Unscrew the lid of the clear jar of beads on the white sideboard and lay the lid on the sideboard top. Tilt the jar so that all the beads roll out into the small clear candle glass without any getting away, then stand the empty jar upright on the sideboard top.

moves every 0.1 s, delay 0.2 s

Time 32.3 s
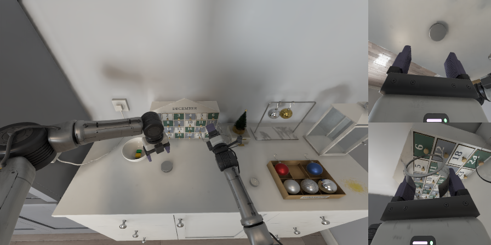C543 R537627373481500598553584510071e565637249 L473632340500600500587500550076e402570303

R497501498507500468500
R492505489505500478500
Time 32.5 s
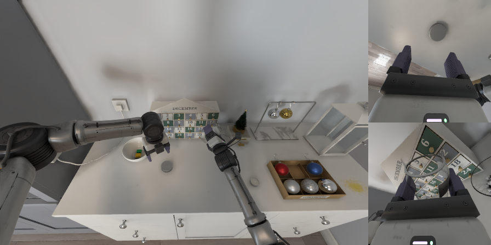C543 R537627373481500598576564514071e567636250 L473632340500600500587500550076e402570303

R488511479503500486500e498518484
R483518469502500488500e494526475
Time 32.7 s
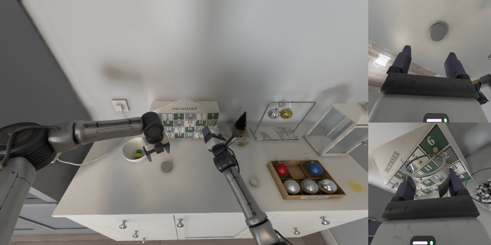C543 R536627372481500598584551516071e568636249 L473632340500600500587500550076e402570303

R479520464503500486500
R478521463503500485500
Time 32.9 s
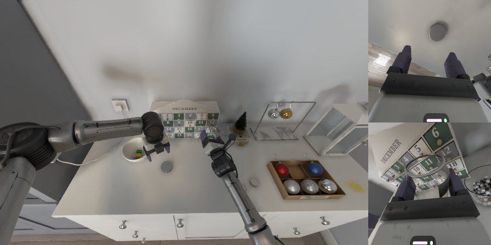C543 R532631365481500598590540517071e567642243 L473631340500600500587500550076e402570303

R480522465503500485500
R486524476503500484500
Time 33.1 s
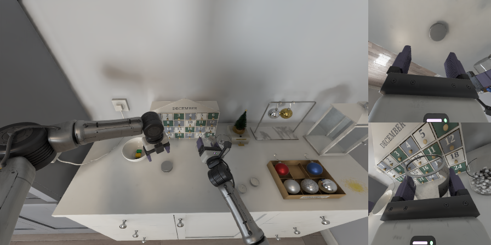C543 R528635359482500598593532517071e567645240 L473631340500600500587500550076e402570303

R492526488503500484500
R497526497503499486500
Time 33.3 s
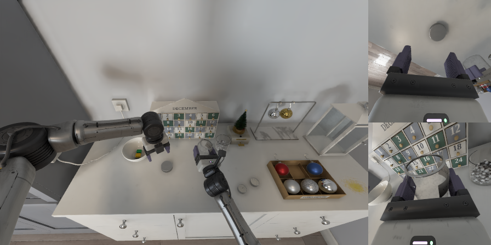C543 R524639352482500598596521518071e565650234 L473632340500600500587500550076e402570303

R500524500502499488500
R500517501501500493500
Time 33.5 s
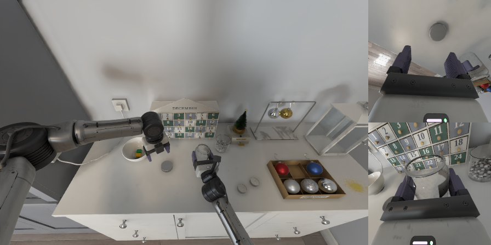C543 R523645350482500598598509518071e564652230 L473632340500600500587500550076e402570303

R500511500501501497523
R500506500
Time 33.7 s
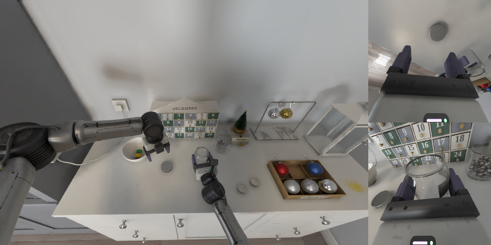C543 R523650350481500598598501519071e562653229 L473632340500600500587500550076e402570303

R500501500500500500500
hold
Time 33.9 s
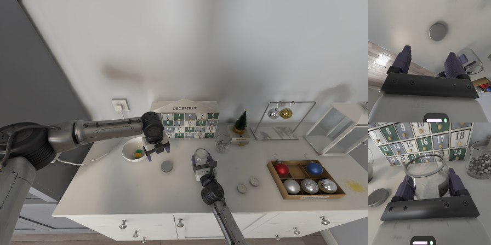C543 R523652350482500598598499518071e559654228 L473632340500600500587500550076e402570303

hold
hold
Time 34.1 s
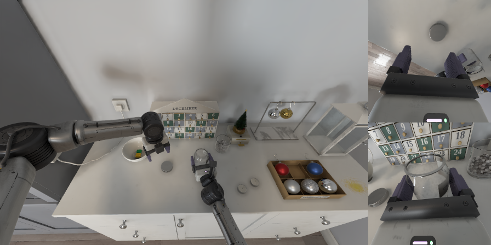C543 R523652350482500598598500518084e559654228 L473632340500600500587500550076e402570303

hold
hold
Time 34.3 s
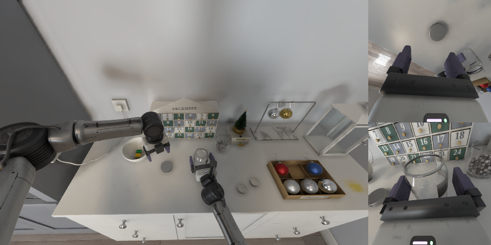C543 R523652350482500598598500518094e559654228 L473632340500600500587500550076e402570303

hold
R501499495
R502497488
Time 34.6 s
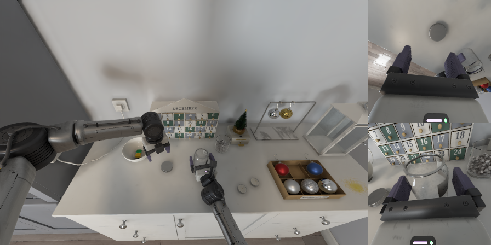C543 R523652350482500598598500518094e559654228 L473632340500600500587500550076e402570303

R504494478
R506490471e521507479
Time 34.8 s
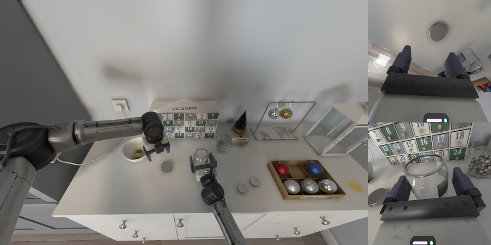C543 R523652350482500598598500518094e560654227 L473632340500600500587500550076e402570303

R507483468
R506475468
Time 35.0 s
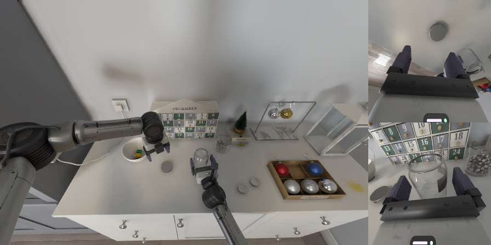C543 R524651345482500598598500518094e564655224 L473631340500600500587500550076e402570303

R506468470
R506466474
